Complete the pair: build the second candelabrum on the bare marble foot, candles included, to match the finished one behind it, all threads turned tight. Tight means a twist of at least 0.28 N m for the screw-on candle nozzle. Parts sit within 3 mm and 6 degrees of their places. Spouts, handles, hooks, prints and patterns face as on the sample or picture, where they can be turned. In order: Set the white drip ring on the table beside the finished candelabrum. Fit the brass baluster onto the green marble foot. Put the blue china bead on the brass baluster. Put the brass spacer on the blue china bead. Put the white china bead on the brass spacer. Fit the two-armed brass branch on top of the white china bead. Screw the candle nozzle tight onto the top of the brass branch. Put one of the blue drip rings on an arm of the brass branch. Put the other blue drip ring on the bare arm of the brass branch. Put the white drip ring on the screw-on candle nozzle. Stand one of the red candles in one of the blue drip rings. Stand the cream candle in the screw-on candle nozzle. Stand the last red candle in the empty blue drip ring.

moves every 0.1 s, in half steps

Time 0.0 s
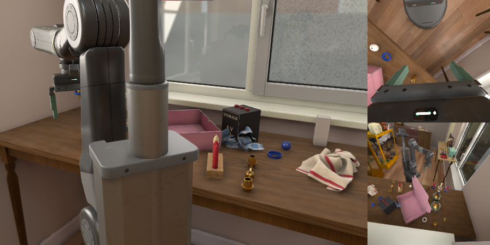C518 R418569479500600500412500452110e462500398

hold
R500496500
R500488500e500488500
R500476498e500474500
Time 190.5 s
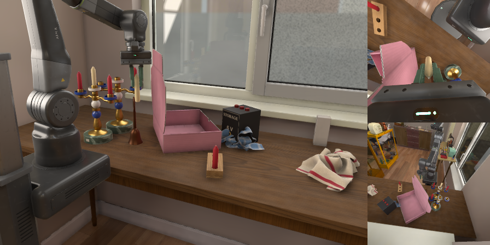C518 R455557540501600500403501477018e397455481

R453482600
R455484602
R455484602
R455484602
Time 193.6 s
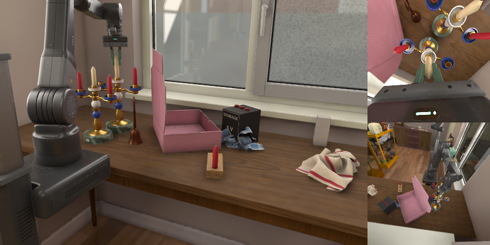C518 R421548612500600500403500477018e400464526

R500510498
R500512496
R500512496
R500510496
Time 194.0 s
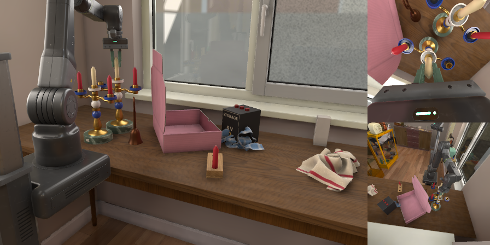C518 R421550613500600500403500477018e400464526

R500510496
R500510496
R500510496
R500510496
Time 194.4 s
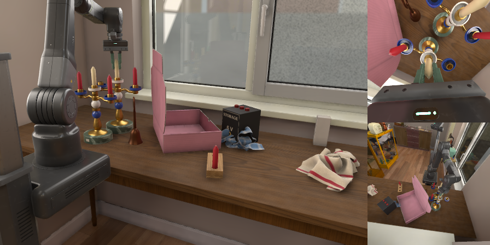C518 R421552613500600500403500477018e400464527

R500512496
R500512496
R500512496
R500514496
hold
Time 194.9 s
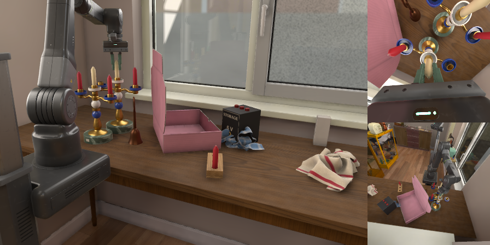C518 R421553613500600500403500477018e401464527

hold
R500508496500500500514
R500502496500500500517
R500500496
hold
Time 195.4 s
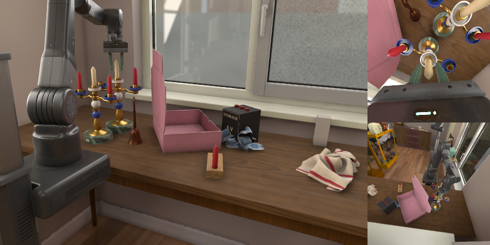C518 R421554612500600500403500477035e401465527

hold
R500496498
R500484498
R500470496
R501448494
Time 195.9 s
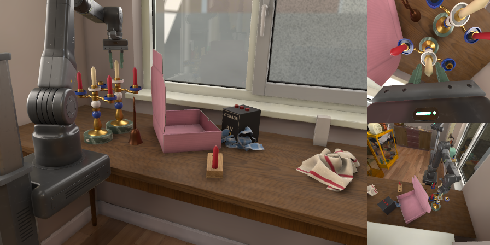C518 R421550612500600500403500477035e400464526

R505434489
R518448464
R531472439
R543490420
